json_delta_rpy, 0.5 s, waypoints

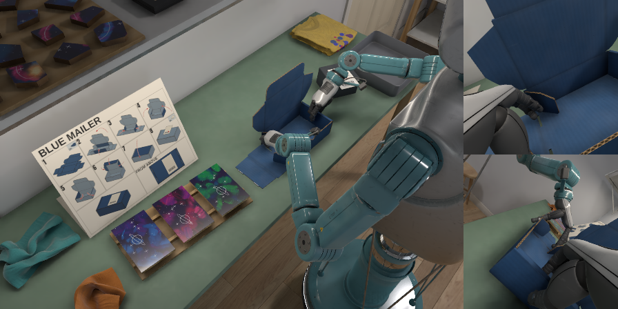R 453 -128 819, 8 17 -98, 5 98 17, 5, tips 11 31 125, 16 58 124, 6 45 63. L 449 70 812, 0 -36 -93, -100 0 1, 96, tips 6 24 115, 21 -97 127, 4 -92 126. Base. Camera -34 823 1856, 43 -46 -77, -72 -69 1

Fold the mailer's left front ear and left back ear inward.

{"right": {"position": {"x": -6.8, "y": 13.3, "z": -6.0}, "rotation": {"roll": 1.5, "pitch": 0.6, "yaw": 1.0}, "grip": 0.00, "thumb": {"thumb_x": 4.3, "thumb_y": 12.8, "thumb_z": -3.1}, "index": {"index_x": -0.1, "index_y": -0.1, "index_z": -0.2}, "middle": {"middle_x": -0.2, "middle_y": -0.2, "middle_z": 0.5}}, "left": {"position": {"x": 1.6, "y": -20.5, "z": -2.4}, "rotation": {"roll": 0.7, "pitch": -0.1, "yaw": 2.6}, "thumb": {"thumb_x": 9.4, "thumb_y": -5.5, "thumb_z": 3.4}, "index": {"index_x": 0.0, "index_y": 1.3, "index_z": 0.1}, "middle": {"middle_x": 0.0, "middle_y": 2.0, "middle_z": 0.0}}}
